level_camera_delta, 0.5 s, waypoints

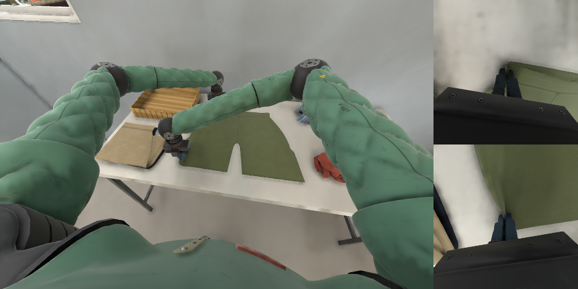R -172 604 407, 5 100 0, 100 -5 -8, 4. L 7 603 800, 5 100 -1, 98 -5 -17, 6. Base. Head 10 50. Camera 1418, 0 77 64, 100 0 0

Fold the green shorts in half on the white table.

R514439497501502505497 L509465498501500504501 B500500500
